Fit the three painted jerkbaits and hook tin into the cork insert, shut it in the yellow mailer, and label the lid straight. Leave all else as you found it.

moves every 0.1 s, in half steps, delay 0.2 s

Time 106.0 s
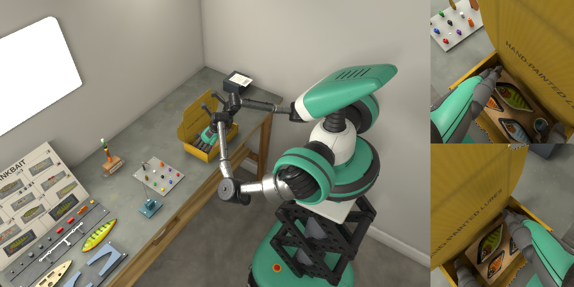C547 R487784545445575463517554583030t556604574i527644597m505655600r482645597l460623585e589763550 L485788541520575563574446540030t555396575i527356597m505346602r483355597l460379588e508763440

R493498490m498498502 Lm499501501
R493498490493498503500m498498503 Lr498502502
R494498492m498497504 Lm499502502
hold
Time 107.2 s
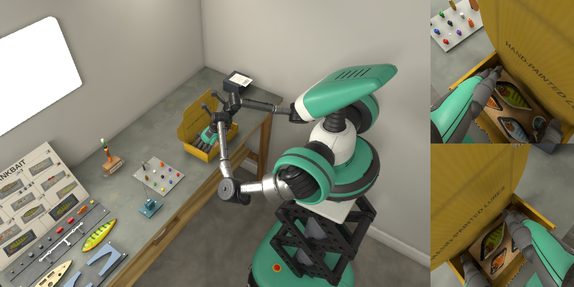C547 R486783543443571460515557581031t556604574i527644597m505656599r482645597l460623585e589763549 L485788541520575563574446540030t555396575i527356597m504347602r483355598l460379588e508763440

Rm498492508
Rm498493507
R496502495m498492508
R494502492493500503500m497492508 Lr498500499
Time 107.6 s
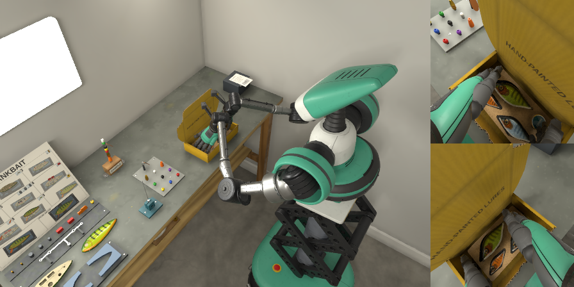C547 R486783543443572460515557581030t556604574i527644597m505654602r482645597l460623585e589763549 L485788541520575563574446540030t555396575i527356597m504347602r482355598l460379588e508763440

R492502491491500504500
R492500491491498504500m497493506
R492500491491498504500m497492507 Lr498499498
R492502491
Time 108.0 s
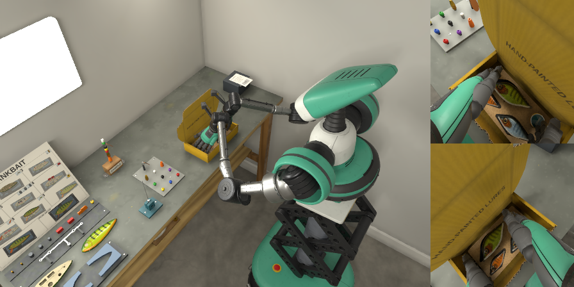C547 R485782542442570459515558580030t556604574i527644597m505654602r482645597l460623585e589763549 L485788541520575563574446540030t555396575i527356597m504347603r482356599l460379588e508763440

R494504492493498503500m498491509 Lr498499497
R495504493m498492508 Lr498499497
Rm499492508 Lr498499496
Rm499492508 Lr498498495
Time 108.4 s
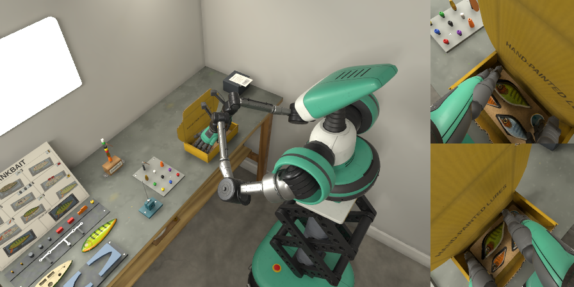C547 R485782541441569458514560579030t556604574i527644597m503654600r482645597l460623585e588763548 L485788541520575563574446540030t555396575i527356597m504347603r482356599l460379588e508763440

Rm500493508 Lm499500500r498498494l500501500
Rm500493508 Lr498498495
Rm500493508 Lr501499500
R495500498m501492508 L499498503r502500502l499496495
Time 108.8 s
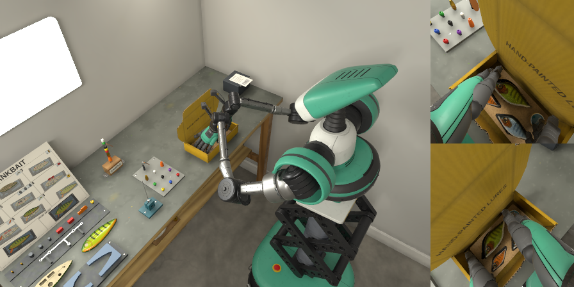C547 R484781541441569458514560579029t556604574i527644597m503653602r482645597l460623585e588763548 L485788541520575563574446540030t555396575i527356597m505347602r481354595l460379588e508763440

R495492498e503492512 L500490504l499495494
R497482497m501494506e503486516 L501476506r501502504l499495494
R500474500m500501500e501484517 L502464506l500497496
R501474497495500504500m500506494e500488511 L503452503l500501500
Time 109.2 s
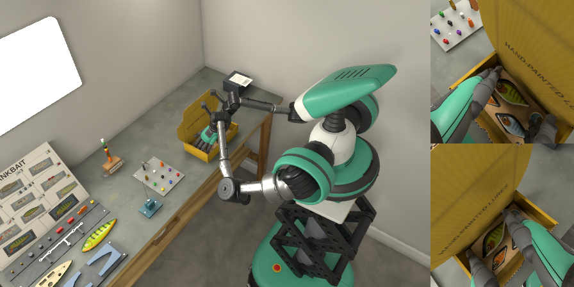C547 R484780541441569457514561578026t556604574i527644597m504646609r482645597l460623585e588762549 L485787542521574563573445540030t555396575i527356597m503347602r482354595l460379588e508763440

R499480498493500505500m500507493 L502446499m501500500
R494486496493500505500 L498438496502500499500
R492492491493500505500 L494438492503500497500l499497496
R483492481492500506500 L482438479505502496500l499496495
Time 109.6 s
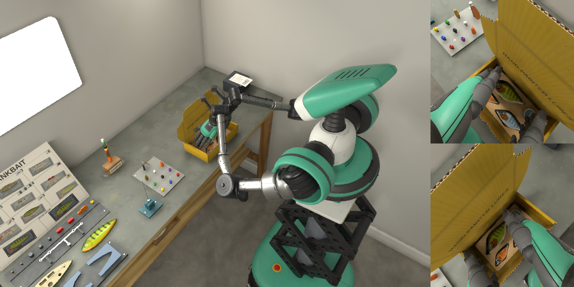C547 R484776540440566455512563576028t556604574i527644597m504651605r482645597l460623585e588760551 L485778542521574564573445540030t555396575i527356597m504347602r482355598l461381590e507760443

R475492472492500506500e486494493 L470438461507502495500
R465494458495500504500e476482495 L464446450508500494500
R460500452499500503500e468480485 L464454450510500493500
R459502450 L473468462508500492500
